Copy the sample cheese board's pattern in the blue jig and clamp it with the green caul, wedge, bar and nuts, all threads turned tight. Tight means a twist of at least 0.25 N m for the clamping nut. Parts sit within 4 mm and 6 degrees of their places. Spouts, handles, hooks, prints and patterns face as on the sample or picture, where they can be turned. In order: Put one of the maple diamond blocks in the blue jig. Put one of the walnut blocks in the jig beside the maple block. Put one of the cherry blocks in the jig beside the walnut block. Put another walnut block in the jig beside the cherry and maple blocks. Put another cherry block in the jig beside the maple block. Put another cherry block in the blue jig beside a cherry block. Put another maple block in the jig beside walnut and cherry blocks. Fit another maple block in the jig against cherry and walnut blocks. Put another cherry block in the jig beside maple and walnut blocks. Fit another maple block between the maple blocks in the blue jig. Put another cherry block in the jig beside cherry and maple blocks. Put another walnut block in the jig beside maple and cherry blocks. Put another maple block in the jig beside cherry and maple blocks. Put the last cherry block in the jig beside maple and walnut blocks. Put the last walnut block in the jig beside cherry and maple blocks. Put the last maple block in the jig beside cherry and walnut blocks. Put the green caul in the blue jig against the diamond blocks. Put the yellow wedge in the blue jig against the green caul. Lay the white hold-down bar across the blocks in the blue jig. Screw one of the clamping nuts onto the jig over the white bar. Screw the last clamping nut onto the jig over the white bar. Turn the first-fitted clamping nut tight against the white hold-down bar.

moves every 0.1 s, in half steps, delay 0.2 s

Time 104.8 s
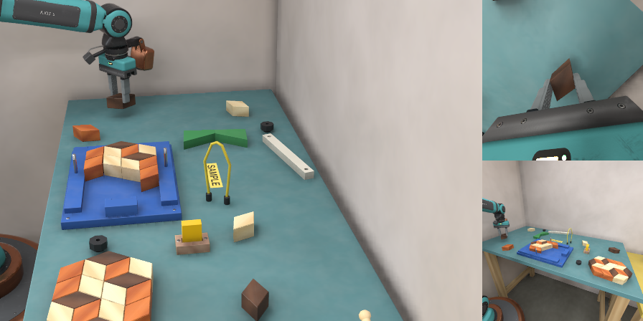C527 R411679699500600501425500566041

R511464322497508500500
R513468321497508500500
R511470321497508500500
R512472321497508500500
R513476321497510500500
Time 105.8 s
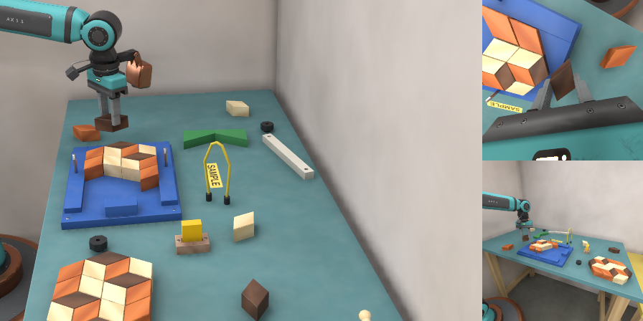C527 R416669636500600501432499573041

R512510325499508499500
R512510338498508499500
R510508366
R507506396497504500500
R502502432
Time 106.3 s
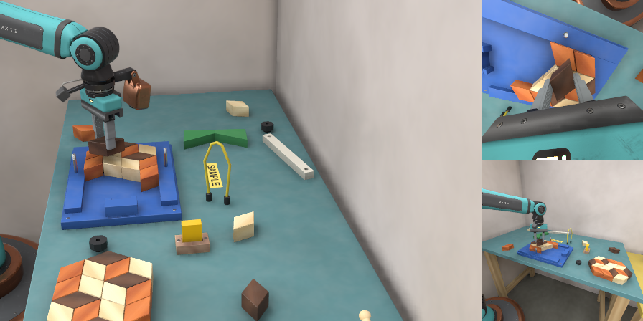C527 R418671604500600501436499577041

R501500457497502500500
hold
hold
hold
hold
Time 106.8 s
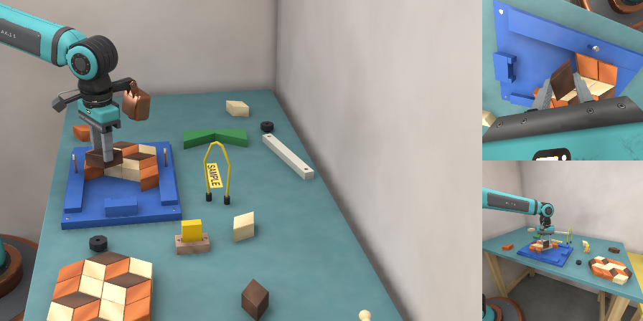C527 R419671592500600500437500578041

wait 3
R497498503
hold
hold
R497526503
R496552505
R496568505
R496562502
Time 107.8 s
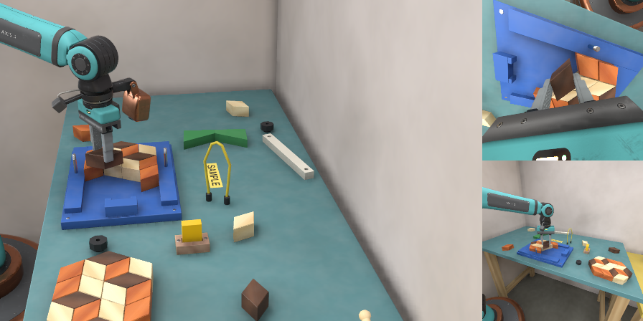C527 R419672592500600500437500578041

R497544500
R497528500
hold
R497502500498500499510
R497500500498500499506
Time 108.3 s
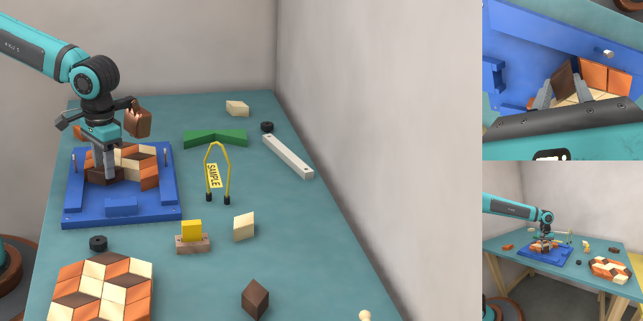C527 R419683593500600500437500578041

hold
hold
R499496502502500501500
R499488502511500509500
R499480502522500518500
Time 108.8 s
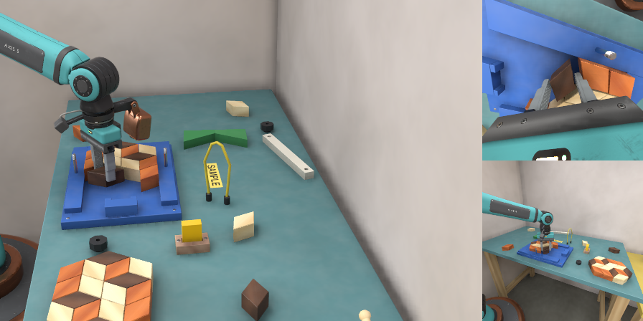C527 R419684593500600499437501578047

R502478501531500525500
R500478503534500528500
R495484509527500521500
R486490517
R481494523
